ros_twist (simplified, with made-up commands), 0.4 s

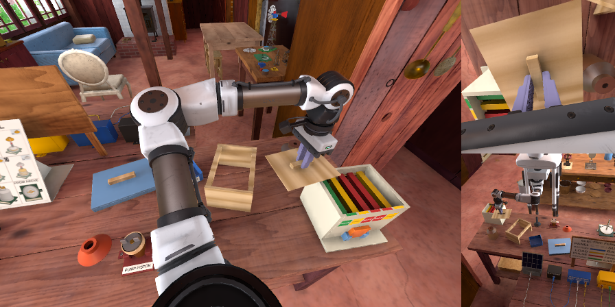R 583 -292 197, 0 1 -100, 99 15 0, 16. Base. Camera 251 -14 600, 70 -12 -70, -17 -99 0

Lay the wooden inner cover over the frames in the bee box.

twist: {linear: {x: -0.127, y: -0.209, z: 0.001}, angular: {x: 0.00, y: 0.00, z: -0.33}}
gripper: {position: 0.010}
cmd_vel: {linear: {x: 0.000, y: 0.000}, angular: {z: 0.000}}
